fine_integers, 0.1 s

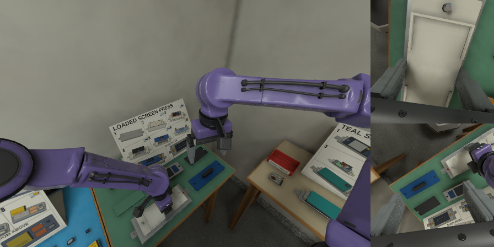R 386 -176 330, 0 0 -100, 0 100 0, 94. L 400 -12 40, 0 0 -100, 93 37 0, 79. Base. Camera 133 -26 670, 75 -24 -62, -30 -95 0
38601,-17587,32960,-21,31405,16,9400,39988,-1230,3995,17540,26001,1,7903,0,0,0

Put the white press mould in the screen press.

38618,-17592,32951,-21,31404,15,9400,39999,-1242,3283,17549,26014,32,6919,-9,0,4
